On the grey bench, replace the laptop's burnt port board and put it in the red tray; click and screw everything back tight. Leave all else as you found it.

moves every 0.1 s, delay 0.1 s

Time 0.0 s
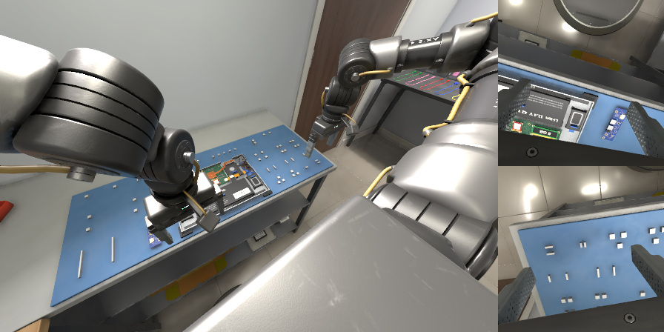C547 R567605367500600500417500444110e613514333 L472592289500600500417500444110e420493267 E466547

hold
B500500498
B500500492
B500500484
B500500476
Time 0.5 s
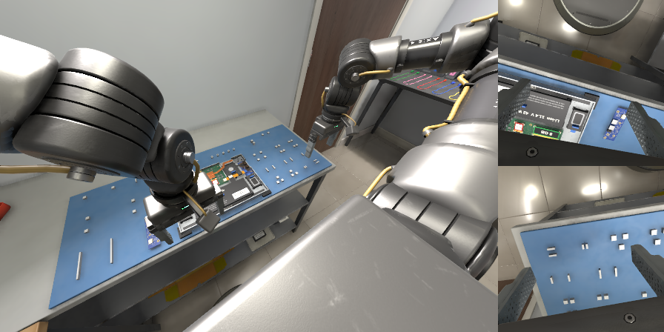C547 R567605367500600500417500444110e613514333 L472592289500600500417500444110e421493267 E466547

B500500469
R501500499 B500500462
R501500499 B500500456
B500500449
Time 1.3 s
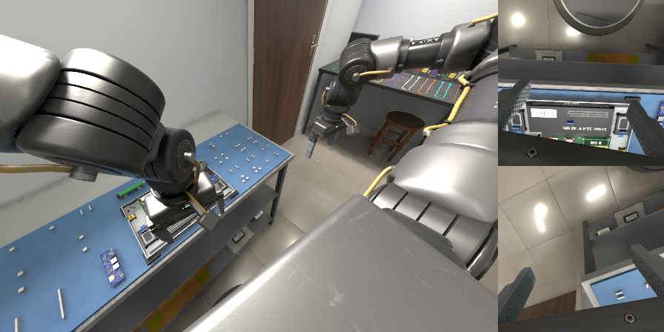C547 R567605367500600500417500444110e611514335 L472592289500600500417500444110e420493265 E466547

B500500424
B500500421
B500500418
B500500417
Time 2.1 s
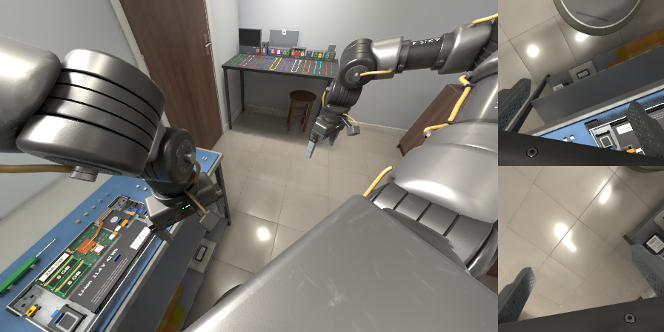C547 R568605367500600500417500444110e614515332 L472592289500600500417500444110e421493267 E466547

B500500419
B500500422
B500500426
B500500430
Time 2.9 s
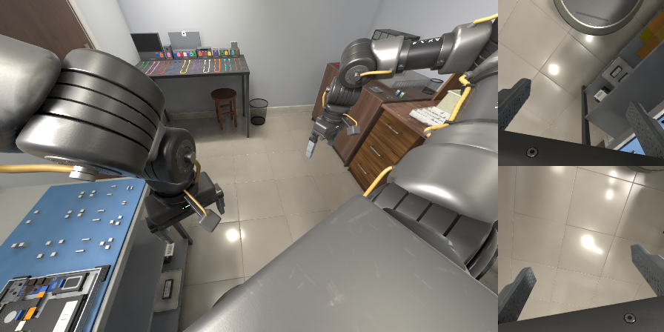C547 R568605367500600500417500444110e611515334 L472592289500600500417500444110e420493265 E466547

R499500500 B500500459
B500500466
B500500473
R499500500 B500500481
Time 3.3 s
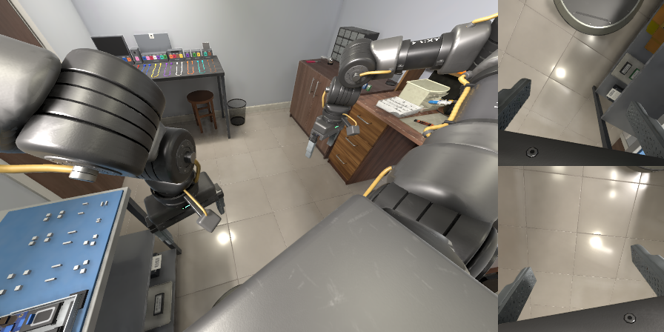C547 R567605367500600500417500444110e612515333 L472592289500600500417500444110e420493266 E466547

L499500499 B500500488
R498499500 B501500495
R498499500 B509500499
B522500501
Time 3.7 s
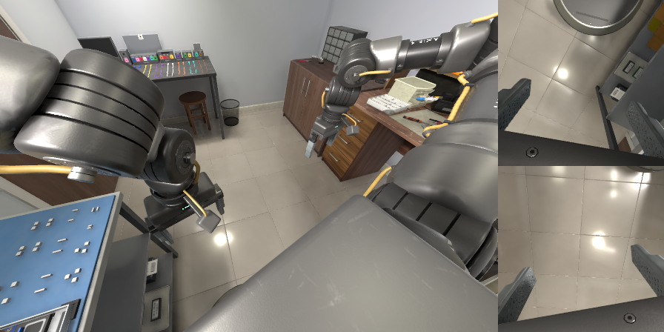C547 R567605367500600500417500444110e613514333 L472592289500600500417500444110e420493267 E466547

B536500501
B547500501
L497501504 B555500500
B559500500
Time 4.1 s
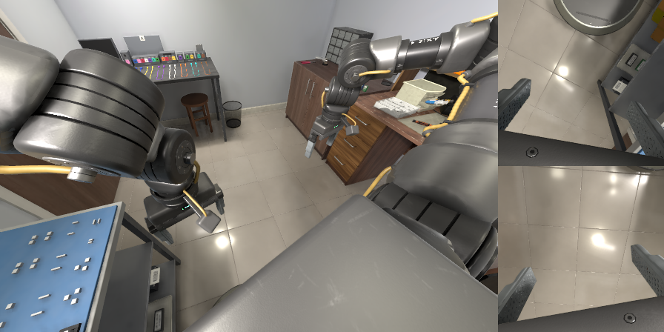C547 R567605367500600500417500444110e615514330 L472592289500600500417500444110e422493264 E466547

B560500500
B555500500
B548500500
B538500500
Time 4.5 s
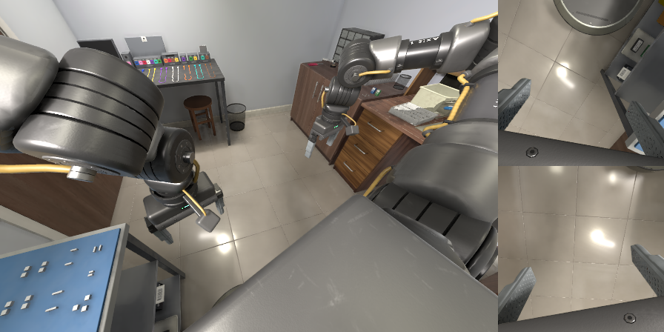C547 R567605367500600500417500444110e614514332 L472592289500600500417500444110e421493266 E466547

B525500500
hold
B501500504
B499500511
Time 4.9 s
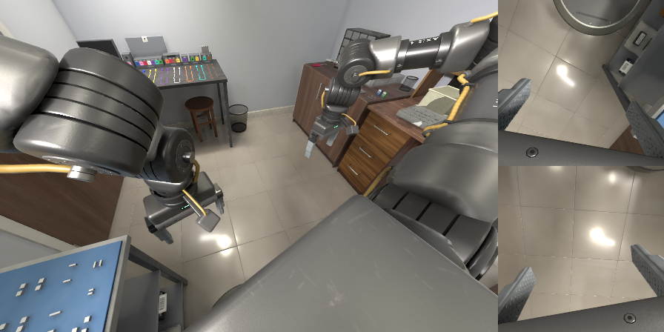C548 R567605367500600499417500444110e614514332 L472592289500600500417500444110e421493266 E466547

B500500520
B500500529
R497501502 B500500536
L499500499 B500500544
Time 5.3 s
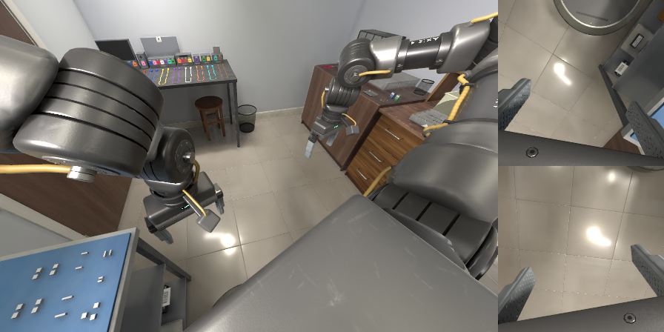C547 R567605367500600500417500444110e615514331 L472592289500600500417500444110e421493268 E466547

B500500550
B500500556
R499500501 L499500500 B500500562
R498500501 B500500568
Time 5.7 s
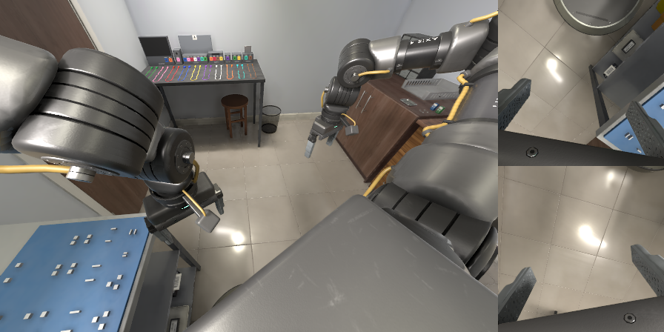C547 R567605367500600500417500444110e613514333 L472592289500600500417500444110e420493267 E466547

B500500572
B500500576
B500500578
B500500580
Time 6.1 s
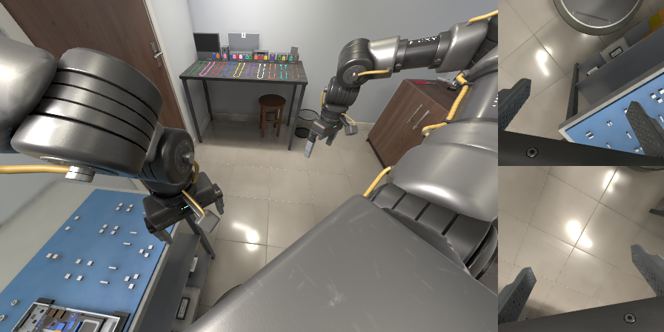C547 R566605367500600500417500444110e616514330 L472592289500600500417500444110e422493269 E466547

B500500583
B500500583
B500500583
B500500582
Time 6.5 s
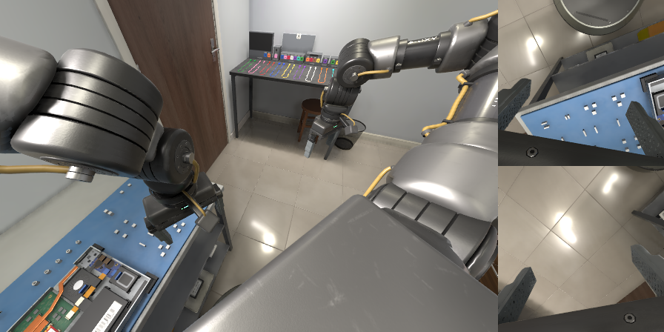C547 R566605367500600500417500444110e616514330 L472592289500600500417500444110e422493269 E466547

B500500580
B500500578
B500500574
B500500569
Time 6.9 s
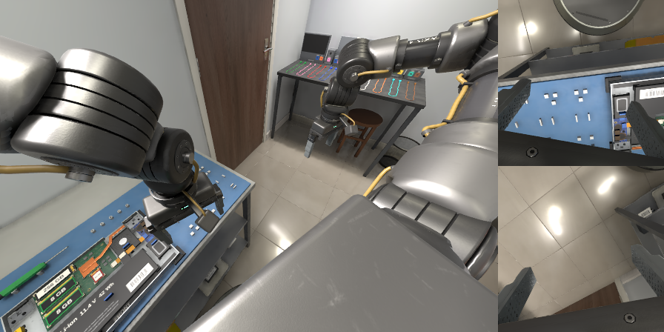C547 R566605367500600500417500444110e616514330 L472592289500600500417500444110e422493269 E466547

B500500565
B500500559
B500500552
B500500546
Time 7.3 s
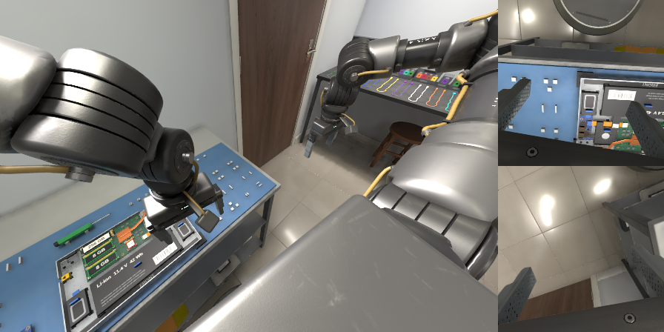C547 R566605367500600500417500444110e613514333 L472592289500600500417500444110e420493267 E466547

R501500500 B500500539
B500500531
R502500499 B500500524
L501500500 B500500515
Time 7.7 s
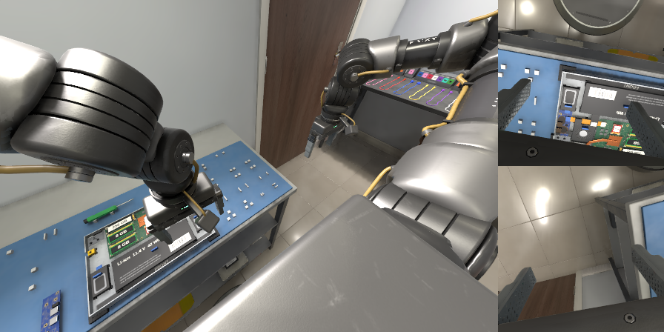C547 R567605367500600500417500444110e614514332 L472592289500600500417500444110e421493268 E466547

B500500506
hold
hold
hold
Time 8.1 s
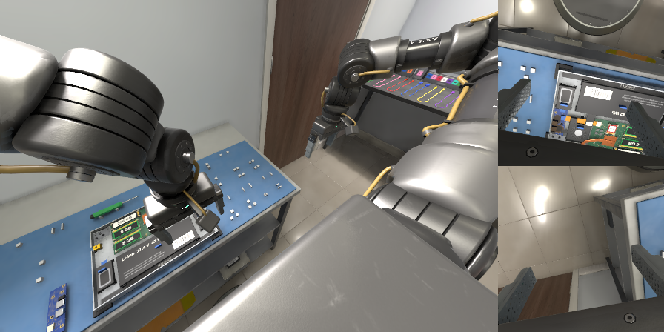C547 R567605367500600500417500444110e613514333 L472592289500600500417500444110e420493267 E466547

R500499500
hold
hold
hold
R500499500 L500499500
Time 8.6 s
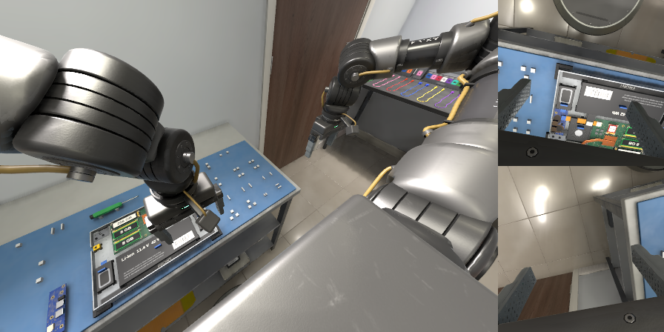C547 R567605367500600500417500444110e613514333 L472592289500600500417500444110e420493267 E466547

R500495500e500495500 L500495500e500495500
R500488500e500488500 L500488500e500488500
R500481499e500481500 L500482499e500482500
R500476499e500478499 L500476499e499478499
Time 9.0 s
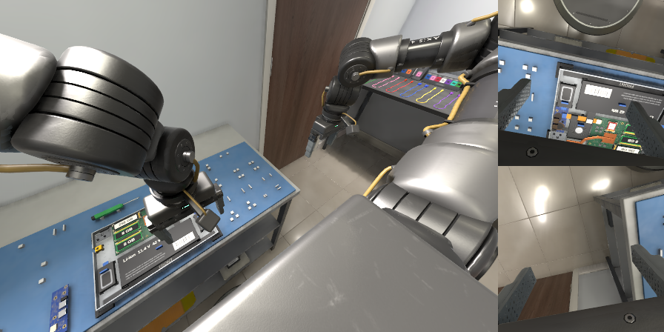C547 R567604367500600500417500444110e613514332 L472592289500600500417500444110e420493267 E466547

R500473499e500476499 L500473499e499475497
R499475500e500477499 L499475500e500476498
R499478500e499478500 L499478500e500478500
R500479500e500479500 L500479500e500479501
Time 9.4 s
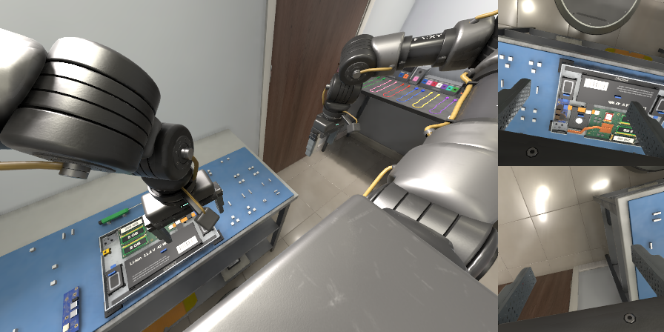C547 R567603367500600500417500444110e613514332 L472590289500600500417500444110e420493266 E466547

R500479500e500478500 L500479500e500479501
R500478500e500478500 L500478500e500478500
R500478499e500478500 L500478499e500478500
R500477500e500478500 L500477500e500478500
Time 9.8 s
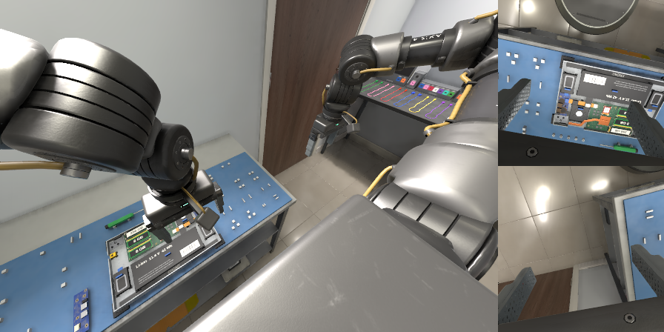C547 R567603367500600500417500444110e613513332 L472590289500600500417500444110e420492266 E466547

R500478500e500478500 L500479500e500479500
R500480500e500479500 L500480500e500479500
R500480500e500480500 L499480499e500479500
R500481499e500481501 L499481499e500480501
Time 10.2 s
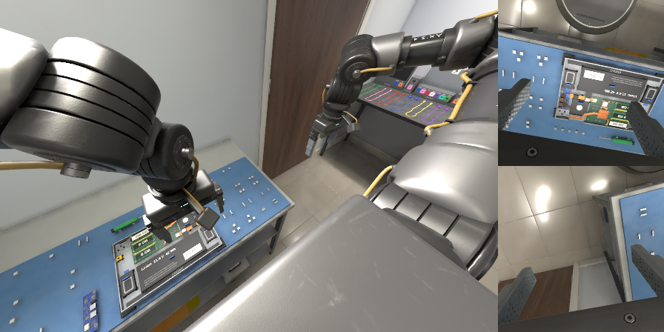C547 R567603367500600500417500444110e613514332 L472591289500600500417500444110e420493266 E466547

R499486499e500483502 L500486500e501483504
R499493500 L500493500
hold
hold
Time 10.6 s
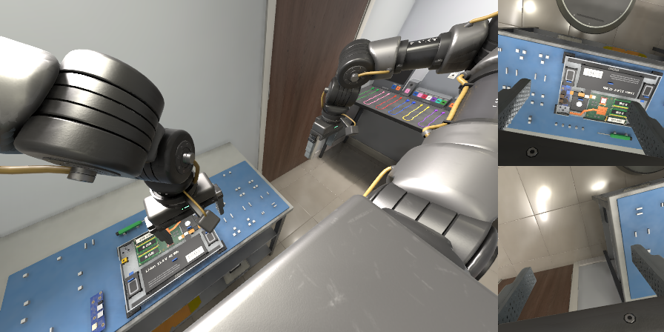C547 R567605367500600500417500444110e613514333 L472592289500600500417500444110e420493267 E466547

hold
hold
R500499499
hold
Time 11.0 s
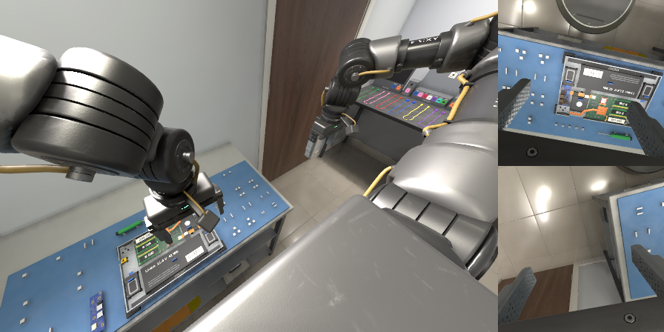C547 R567605367500600500417500444110e613514333 L472592289500600500417500444110e420493267 E466547

R502501499 L500500500
R504503498500501501500
R505506497499501503500
R506508496499501503500e511511495
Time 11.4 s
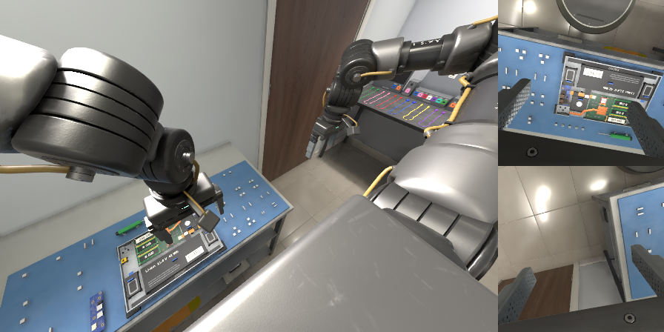C547 R568606367499600500417499445110e614515332 L472592289500600500417500444110e421493267 E466547

R507510495499501504500e512512494
R506514494498501505500e515517493
R504517492498501506500e516523493
R502520491497501506500e516527494
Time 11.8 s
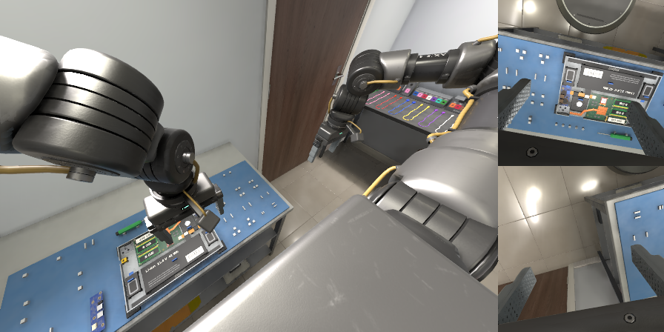C547 R571611365492600497416492446110e620521330 L472592289500600500417500444110e420493267 E466547

R499523489497499507500e515531495
R494527488497498508500e515535495
R487529486496497509500e511539498
R480530485496495509500e505543502
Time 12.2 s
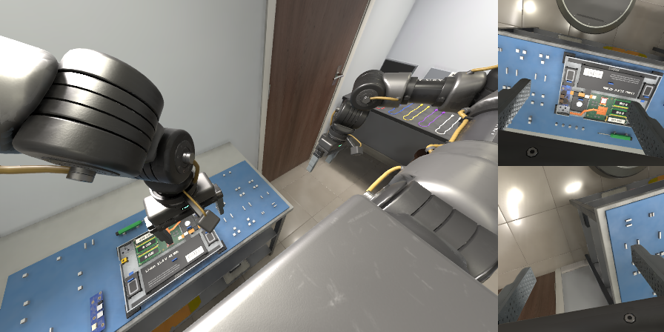C547 R568623359480598492419478445110e627539327 L472592289500600500417500444110e420493267 E466547

R472530485496493510500e502544505
R465530483496491510500e496547508
R458528483497489510500e490545513
R452525482497487510500e484542515
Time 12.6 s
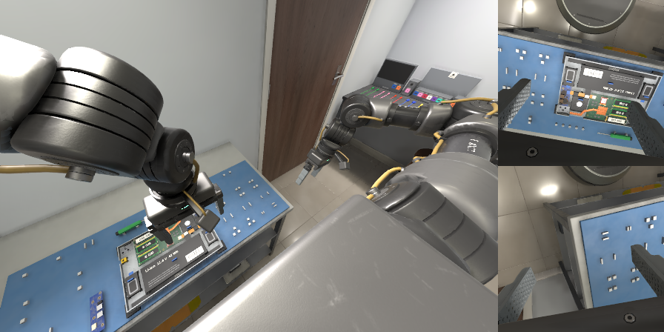C547 R555636352468593483431465437110e626557330 L472592289500600500417500444110e420493267 E466547

R445522482498484511500e476539521
R443519481499482509500e469537524
R442513481501480508500e463531527
R443509480502478507500e459523528
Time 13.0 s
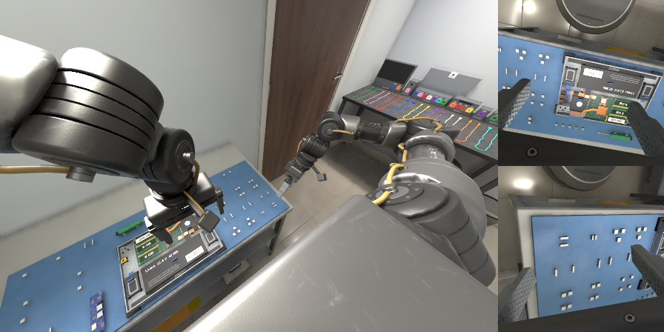C547 R534643346461588473451456425110e617570337 L472592289500600500417500444110e420493267 E466547

R445505481503477506500e455516529
R448502482505476505500e451507530
R454500484507476503500e449499529
R460497487508476502500e448491527
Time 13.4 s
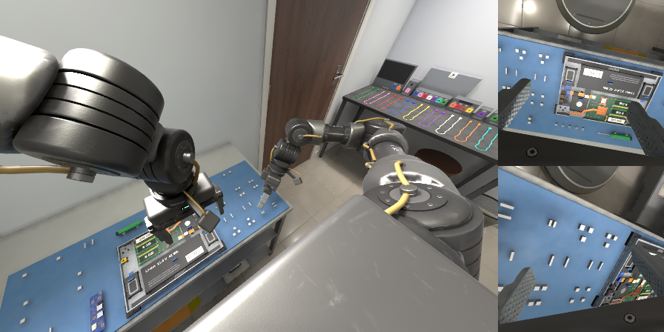C547 R512645338465587466483458411110e598577350 L472592289500600500417500444110e420493267 E466547

R465496490509477501500e449485524
R471495493511478499500e450480521
R476495497512478498500e450475518
R481494500512479497500e454472514
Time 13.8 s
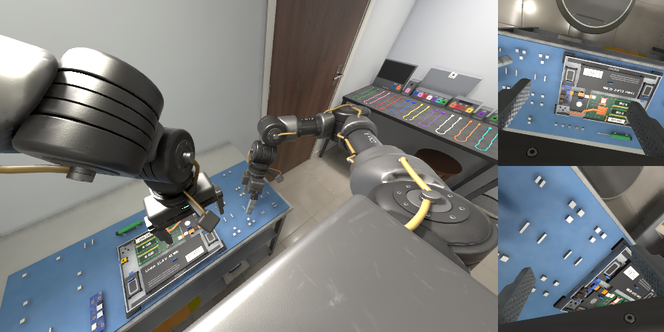C547 R498643334476592469514471405110e577571360 L472592289500600500417500444110e420493267 E466547

R486493504512481496500e459471510
R490493508512483496500e462469507
R493492510512485495500e465468504
R496492512511487495500e469469502 Le499500500
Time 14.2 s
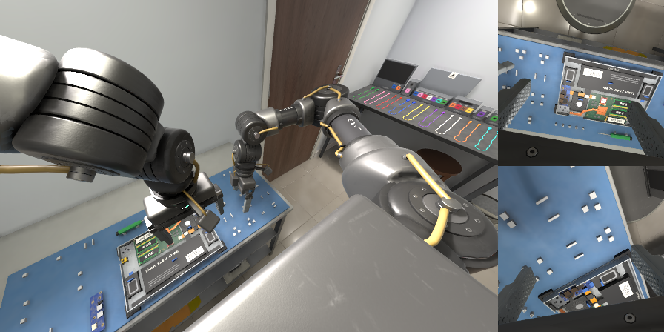C547 R493641336488597480539486409110e559559365 L472592289500600500417500444110e421493267 E466547

R497492513511488496500e475472500
R498492513510490496500e479476499
R500492511508492496500e480478497
R500494509506494497500e484481497
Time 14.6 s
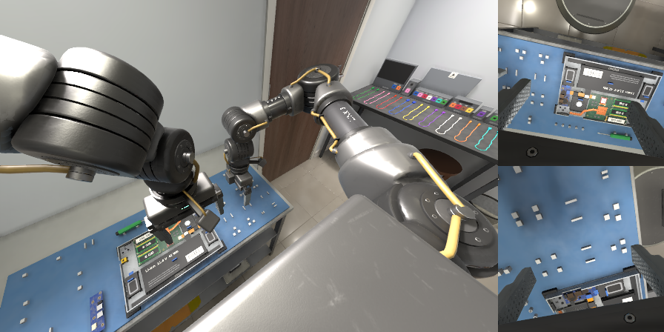C547 R491637342497600494553497415110e548547365 L472592289500600500417500444110e421493267 E466547

R500495507505496498500
R500497505503498498500
R500498503
R500499501501499500500
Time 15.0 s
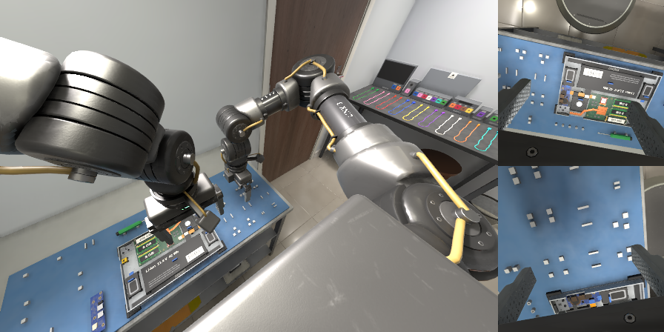C547 R491636344500600500557500418110e543542364 L472593289500600500417500444110e420493267 E466547

hold
R500500499500500500500
hold
E503500
E520500
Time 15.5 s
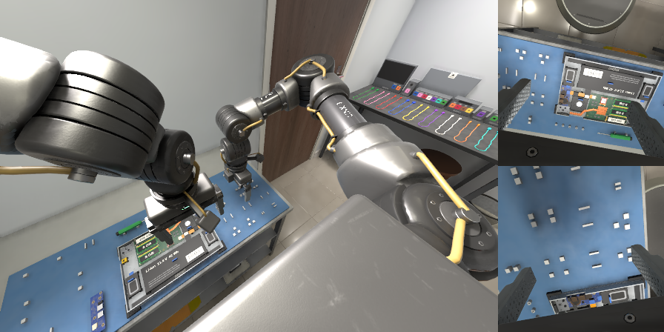C547 R491636344500600500557500418110e543542364 L472593289500600500417500444110e420493267 E466547

E549501
E584502
E612502
E626502
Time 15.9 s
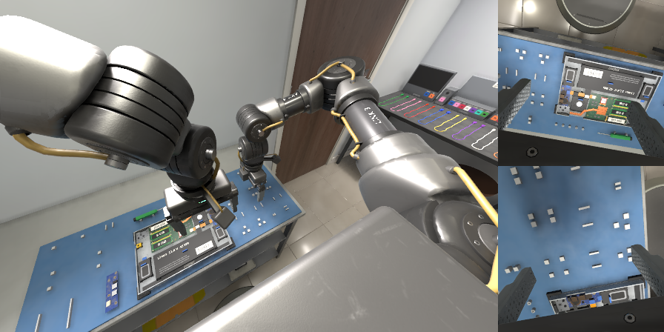C548 R511636345500600500543500410110e565542355 L482593293500600500409500459110e428493280 E476547

E625502
E607502
E575501
hold
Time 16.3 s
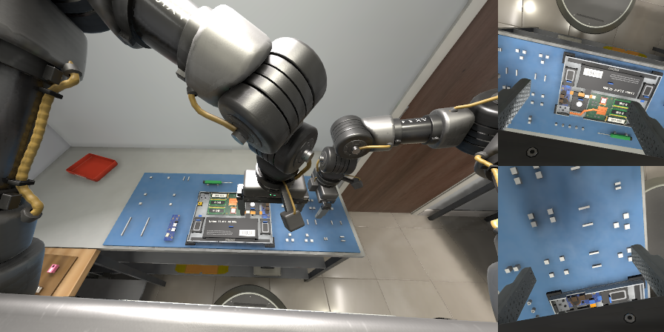C548 R567636325500600500492500400110e619542307 L517592295500600500400500510110e463493311 E506548

hold
hold
hold
hold
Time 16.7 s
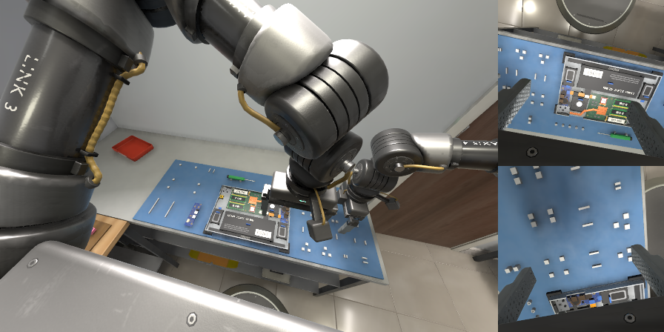C548 R580636315500600500478500402110e629542290 L526592292500600500403500524110e475493315 E514548

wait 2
R495501501500500502460 L499502501500496500460
R487504503501500505460 L498504502500491500460
R475507507502500509460 L495508504500482500460
R464510511503500513500 L493511506500473500460
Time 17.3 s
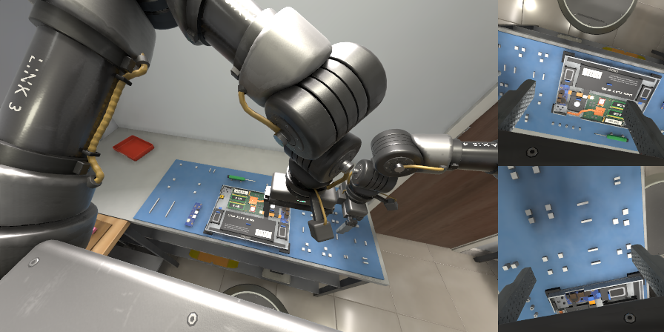C548 R577637315497600500478500402110e629543290 L526593292500600500402500518093e475494316 E514548

R453513514504500517460e496521504 L491515508500466500460
R447514515505500519460 L489517508500461500460
R444514515505500520460 L489518509500459500463
R443513516505500521460 L489518508500458500500e496513512
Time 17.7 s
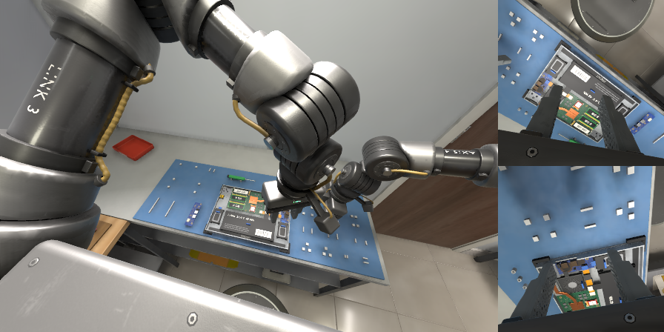C548 R560641320475597505478500402053e628551292 L522598295500600500404500472035e473498321 E514548

R443513516505500521462 L490518508500458500500e496512511
R445513516505500521500 L490517509500458500500e495513511
R445513516505500521500 L489518509500458500500
R448513515505500520500 L489518508500458500500
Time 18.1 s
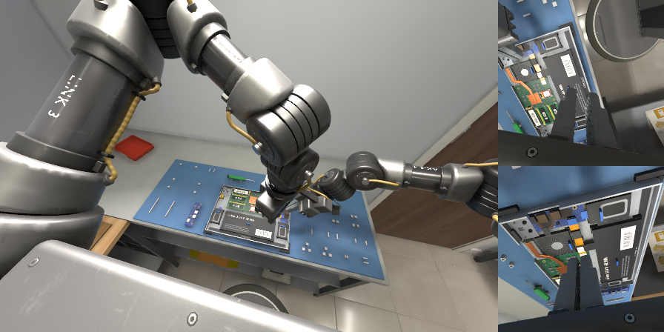C548 R536647327449585511478499402000e624567293 L518606299500600500437500422012e471504326 E514548

R455515512504501515500 L490519508500458500500
R464518509503501509500e480528504 L491519509501458500500
R471520507 L491518509501458500500
R476522505 L491518508500458500500e496514508
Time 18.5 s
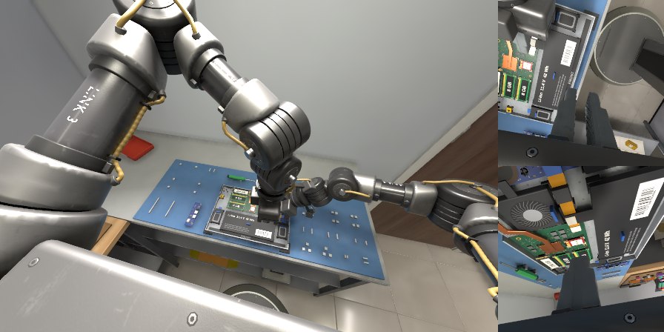C548 R517653332432572515478500403000e617582294 L514614302500600500493500400012e469512331 E514548

R482519504 L491519508500458500500
R489513502 L492519508500458500500
R495506501 L493519508500458500500
L494519508500459500500
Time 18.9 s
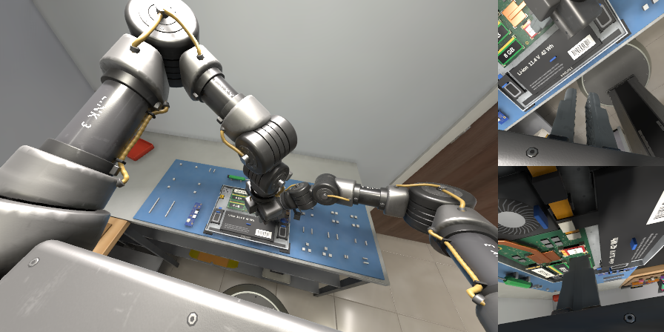C548 R510661334431571516478500403000e609588296 L510622306500600500551500414012e467519334 E514548

L493520508500459500500e495517507
L493521507500458500500
L494520507500458500500
L495520507500459500500
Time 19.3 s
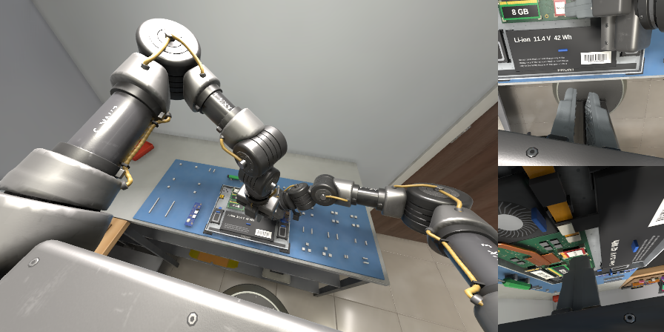C548 R509661334431571516478500403000e609588296 L507630309500600500591500458012e465527338 E514548

L495520507500459500500
L495521508501458501500
L495521508501458501500e498518504
L495521507500458500500e495518504
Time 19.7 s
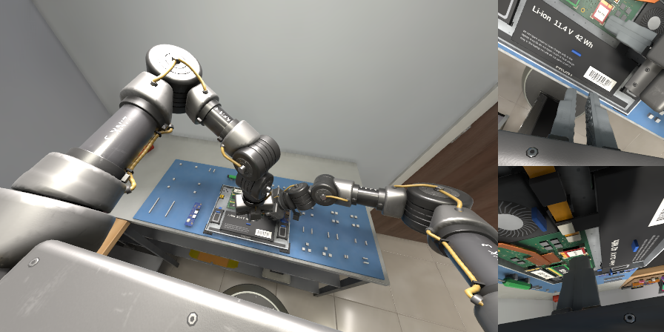C548 R509661334431571516478500403000e609588296 L505639312500600500598500518012e463536341 E514548

L495520507500458500500
L495521507500458500500
L496521508500459500500
L496521507500460500500
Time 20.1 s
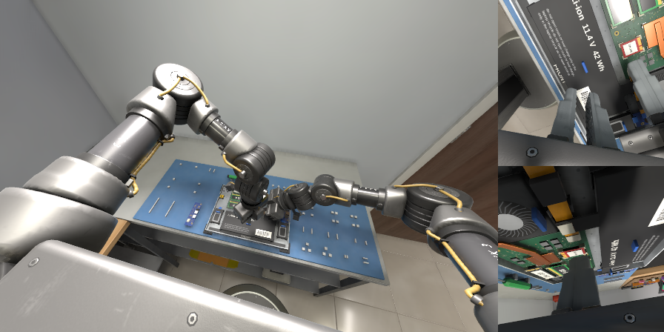C548 R509661334431571516478500403000e609588296 L503648316500600500571500571012e460545342 E514548

L496519506501465500500e495519502
L497518504501472500500e497515501
L498516502500484500500
L499513501500494500500
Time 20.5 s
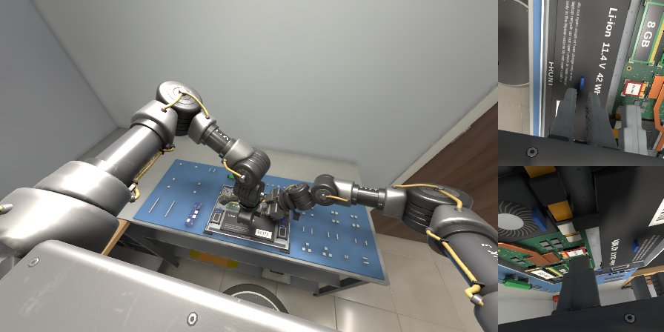C548 R509661334431571516478500403000e609588296 L502657318500600500527500596012e458553343 E514548

L500507500
hold
hold
L500500500
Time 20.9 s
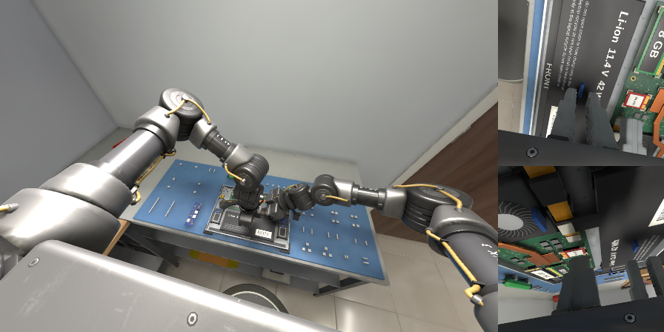C548 R509661334431571516478500403000e609588296 L501660318500600500522500598012e458556343 E514548

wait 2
R500503500 L500504500
R499506500500499501500 L499508500
R499509500 L499511500
R499511501 L499511500
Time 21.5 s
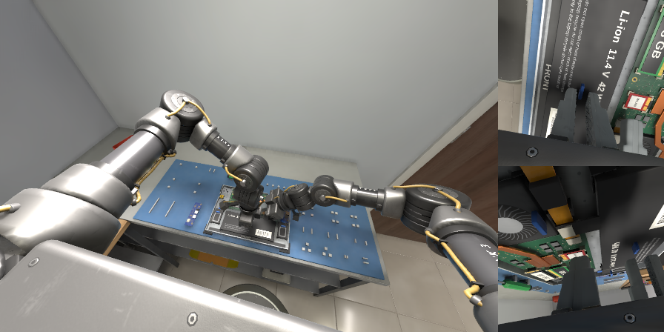C548 R509663334431571516478500402000e608589296 L501662318500600500522500598012e458558343 E514548

R499509500 L500509500
R499507500 L500506500500500500487
R500504500 L500503500
R500505500
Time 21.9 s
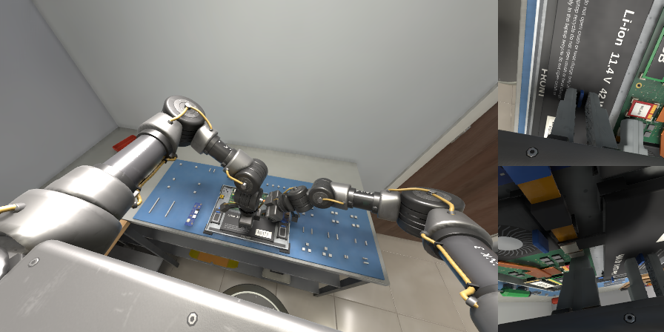C548 R509666334431570515478500402000e607592295 L501666318500600500522500598010e458561343 E514548

hold
hold
hold
hold
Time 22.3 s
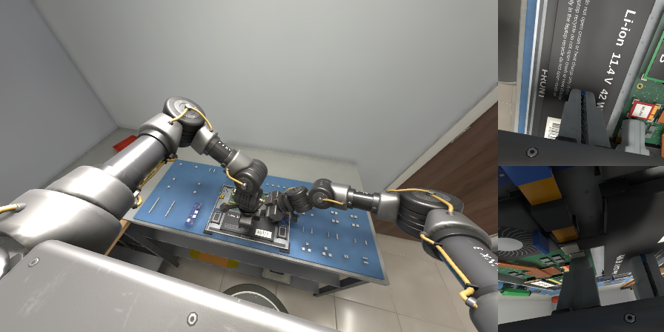C548 R509666335430570516478500402000e607592295 L501666319500600500522500598003e458561343 E514548

hold
R501506499 L500499500
R501508499 L500498500
R501509499 L500497500
R502511498 L500495500
